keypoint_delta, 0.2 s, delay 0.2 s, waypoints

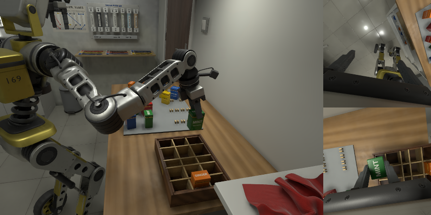R 143 326 585, 32 94 9, 26 1 -97, 37. L -569 95 1117, 0 100 0, 83 0 -55, 110. Base. Camera 507, 2 47 88, 100 -4 0

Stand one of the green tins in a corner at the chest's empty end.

R504513495514500460493499532 L499500500 B500500500
